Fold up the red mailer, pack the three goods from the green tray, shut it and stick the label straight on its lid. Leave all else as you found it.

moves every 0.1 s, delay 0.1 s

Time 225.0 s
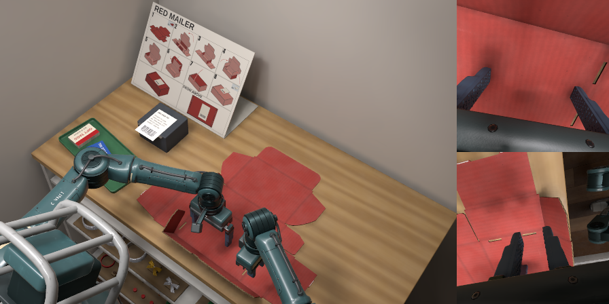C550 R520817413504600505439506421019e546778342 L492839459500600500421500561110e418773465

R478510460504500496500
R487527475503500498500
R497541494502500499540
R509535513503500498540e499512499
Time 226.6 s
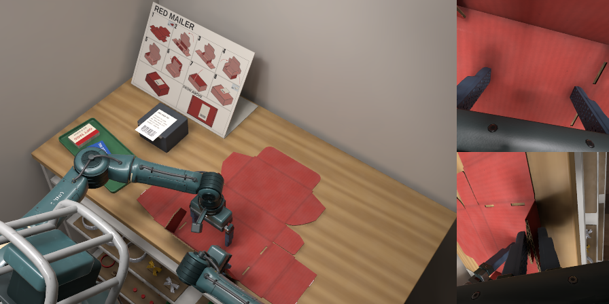C550 R502830425535583544449556435012e541789354 L492839459500600500421500561109e418773465

R500502500500500500497
hold
R500501500500500500511
R500497500
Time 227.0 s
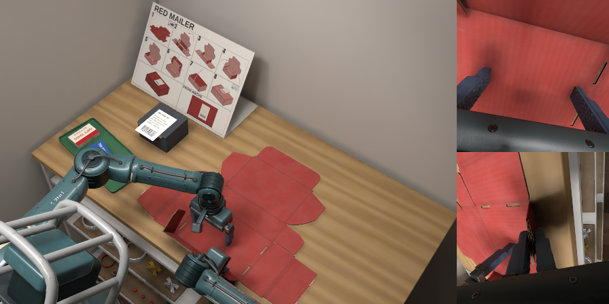C550 R502831424534583544448556435009e541789354 L492839459500600500421500561110e418773465

R500492499499500500519
R499484496
R497478493499500500471
R498477489495502505500e502484499
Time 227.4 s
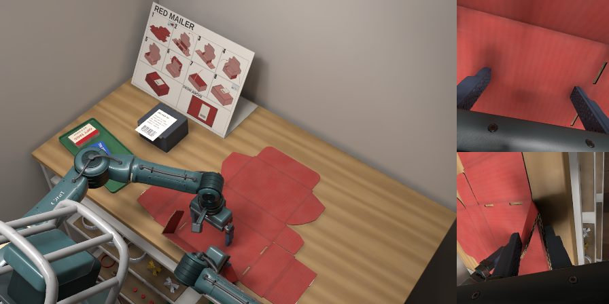C550 R501826423534583544448556435033e542786355 L492839459500600500421500561110e418773465

R499479488490505511500e503485497
R501481488488507513500e502488498
R503484489489508513500e504484494
R511489494492511512500e506483488
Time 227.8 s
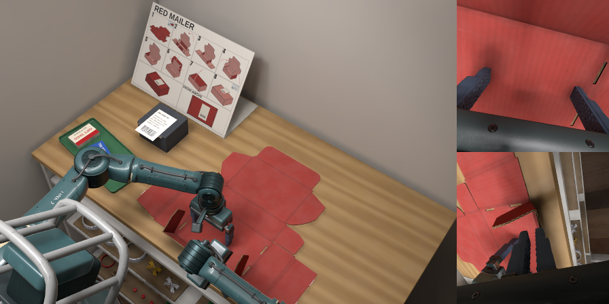C550 R501817418526591532438541433005e543781354 L492839459500600500421500561110e418773465

R519494499496515511500e505490486
R524499502498516509500
R526501504499517508500
R526501504499518508500
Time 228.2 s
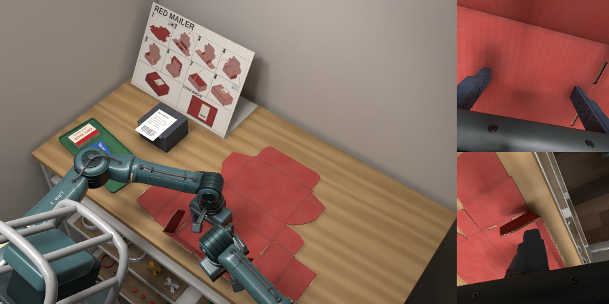C550 R509814417515597520419523447000e545778347 L492839459500600500421500561110e418773465

R525501504499517508500
R526502503499517508500
R525504503499518507540
R525505502499518506540
